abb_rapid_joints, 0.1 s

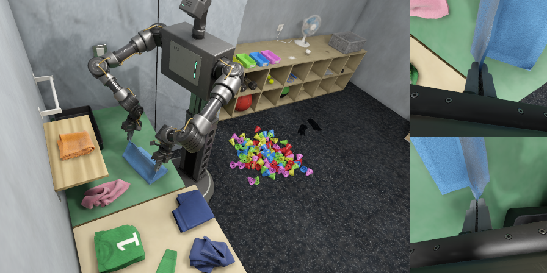R joints 71 17 -123 109 -59 -44 93, 393 -154 889, 24 -2 -97, 97 -6 24, 1. L joints 67 13 -126 102 -49 -52 80, 416 118 859, 37 -2 -93, -93 5 -37, 4. Torso joints 935. Base. Camera 1062 803 2058, -61 -39 -69, -64 75 15
T_ROB_R: MoveAbsJ [70.5,17.1,-123.4,109.3,-58.6,-43.9,92.8], vmax, fine, tool0;
T_ROB_R: g_MoveTo 1.2;
T_ROB_L: MoveAbsJ [66.8,12.6,-126.1,101.6,-48.9,-51.6,80.2], vmax, fine, tool0;
T_ROB_L: g_MoveTo 3.7;
Set_torso [935.0];
Set_base [0.0,0.0,0.0];

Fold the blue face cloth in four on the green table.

T_ROB_R: MoveAbsJ [70.4,17.1,-123.5,109.3,-58.6,-44.1,92.9], vmax, fine, tool0;
T_ROB_R: g_MoveTo 0.0;
T_ROB_L: MoveAbsJ [66.8,12.7,-126.1,101.6,-48.7,-51.7,80.1], vmax, fine, tool0;
T_ROB_L: g_MoveTo 6.2;
